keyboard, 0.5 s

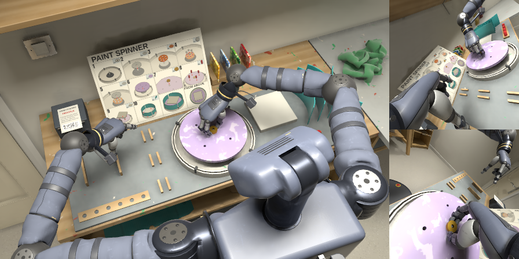R 32 1105 785, 1 100 0, -84 1 -54, 21, tips 14 29 123, 24 66 125, 6 64 125, -10 40 62, -21 39 55. L -255 1019 681, 13 97 21, -52 25 -82, 72, tips 15 13 123, 16 -105 124, 6 -43 74, -10 -40 67, -21 -39 60. Base. Camera 1199, -2 82 58, 100 3 0

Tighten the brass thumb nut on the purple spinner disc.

R> d1 e36 x15 thumb 1 1 0 middle 0 -1 0 ring 0 1 -4 little -1 1 -3
